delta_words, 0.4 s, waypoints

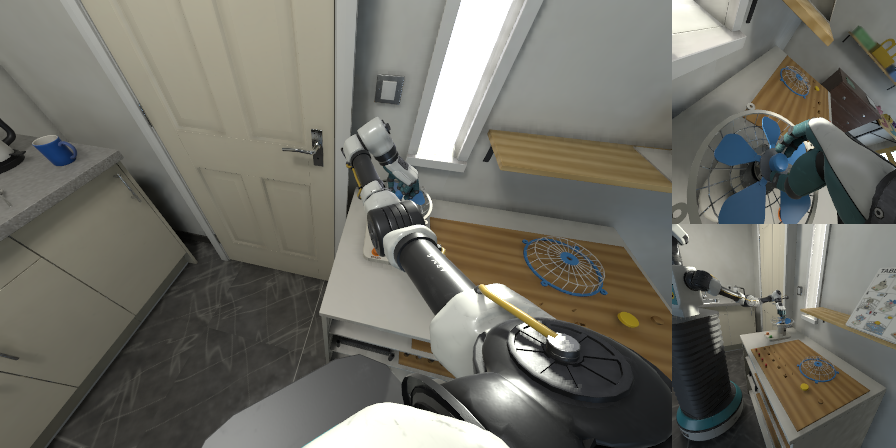R 211 518 601, 0 100 0, 96 0 -27, 27, tips 16 25 124, 25 67 125, 6 69 125, -10 43 56, -22 42 51. Base. Head -26 47. Camera 705, 0 74 67, 100 -1 0

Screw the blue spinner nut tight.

R near 1 ccw 36 open 1t500500500i500501500m500500500r500500504l500500503 B500500500
